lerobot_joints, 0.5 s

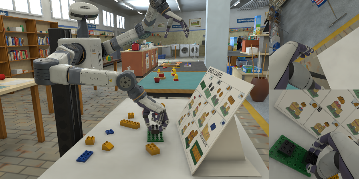R joints 60 75 -67 86 83 -46 -1, 581 -486 46, 0 -1 -100, 98 17 0, 25, tips 15 26 124, 24 66 125, 7 67 125, -10 42 56, -22 42 51. L joints 112 8 -73 66 70 -97 54, 630 -11 409, 0 0 -100, -100 0 0, 96, tips 15 12 123, 21 -106 124, 4 -106 125, -13 -107 122, -28 -104 102. Torso joints 587. Base. Camera 715 -1287 383, -25 94 -22, 97 25 -4
{"right_j1.pos": 60.2, "right_j2.pos": 75.2, "right_j3.pos": -67.3, "right_j4.pos": 85.6, "right_j5.pos": 83.2, "right_j6.pos": -46.3, "right_j7.pos": -0.9, "right_grip.pos": 27, "right_thumb_x.pos": 14.8, "right_thumb_y.pos": 26.3, "right_thumb_z.pos": 124.1, "right_index_x.pos": 24.2, "right_index_y.pos": 66.4, "right_index_z.pos": 125.3, "right_middle_x.pos": 6.5, "right_middle_y.pos": 67.1, "right_middle_z.pos": 124.8, "right_ring_x.pos": -9.7, "right_ring_y.pos": 42.4, "right_ring_z.pos": 55.8, "right_little_x.pos": -22.2, "right_little_y.pos": 41.7, "right_little_z.pos": 50.6, "left_j1.pos": 111.7, "left_j2.pos": 7.8, "left_j3.pos": -73.0, "left_j4.pos": 65.7, "left_j5.pos": 70.0, "left_j6.pos": -96.8, "left_j7.pos": 54.4, "left_grip.pos": 100, "left_thumb_x.pos": 15.1, "left_thumb_y.pos": 12.0, "left_thumb_z.pos": 123.1, "left_index_x.pos": 21.1, "left_index_y.pos": -105.7, "left_index_z.pos": 124.2, "left_middle_x.pos": 4.0, "left_middle_y.pos": -106.2, "left_middle_z.pos": 125.3, "left_ring_x.pos": -12.5, "left_ring_y.pos": -106.9, "left_ring_z.pos": 121.5, "left_little_x.pos": -28.1, "left_little_y.pos": -104.4, "left_little_z.pos": 102.2, "t1.pos": 586.9, "forward.pos": 0.0, "left.pos": 0.0, "turn_left.pos": 0.0}

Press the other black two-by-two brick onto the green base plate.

{"right_j1.pos": 61.6, "right_j2.pos": 75.2, "right_j3.pos": -70.1, "right_j4.pos": 85.1, "right_j5.pos": 83.9, "right_j6.pos": -44.8, "right_j7.pos": -1.2, "right_grip.pos": 11, "right_thumb_x.pos": 19.1, "right_thumb_y.pos": 60.9, "right_thumb_z.pos": 110.2, "right_index_x.pos": 21.5, "right_index_y.pos": 48.0, "right_index_z.pos": 119.2, "right_middle_x.pos": 5.1, "right_middle_y.pos": 51.4, "right_middle_z.pos": 117.6, "right_ring_x.pos": -9.8, "right_ring_y.pos": 42.5, "right_ring_z.pos": 55.6, "right_little_x.pos": -22.0, "right_little_y.pos": 41.7, "right_little_z.pos": 50.5, "left_j1.pos": 111.7, "left_j2.pos": 7.8, "left_j3.pos": -73.0, "left_j4.pos": 65.6, "left_j5.pos": 70.0, "left_j6.pos": -96.8, "left_j7.pos": 54.4, "left_grip.pos": 100, "left_thumb_x.pos": 15.1, "left_thumb_y.pos": 12.0, "left_thumb_z.pos": 123.1, "left_index_x.pos": 21.1, "left_index_y.pos": -105.7, "left_index_z.pos": 124.2, "left_middle_x.pos": 4.0, "left_middle_y.pos": -106.2, "left_middle_z.pos": 125.3, "left_ring_x.pos": -12.5, "left_ring_y.pos": -106.9, "left_ring_z.pos": 121.5, "left_little_x.pos": -28.1, "left_little_y.pos": -104.4, "left_little_z.pos": 102.2, "t1.pos": 586.3, "forward.pos": 0.0, "left.pos": 0.2, "turn_left.pos": 0.0}
